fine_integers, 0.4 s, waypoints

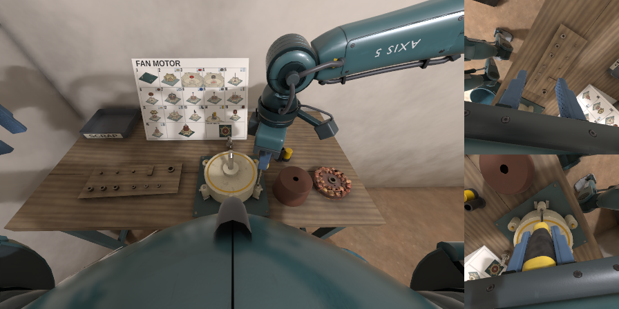R 347 -76 191, 1 1 -100, -95 32 -1, 29. L 310 389 297, 0 0 -100, 94 34 0, 44. Base. Head 0 50. Camera 106 0 493, 64 0 -77, 0 -100 0
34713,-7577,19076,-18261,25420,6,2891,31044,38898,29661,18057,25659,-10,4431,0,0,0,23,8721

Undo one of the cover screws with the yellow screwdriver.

34652,-7583,18678,-28042,14002,135,37,31073,38875,29619,18062,25666,-12,4431,6,-6,-1,23,8721
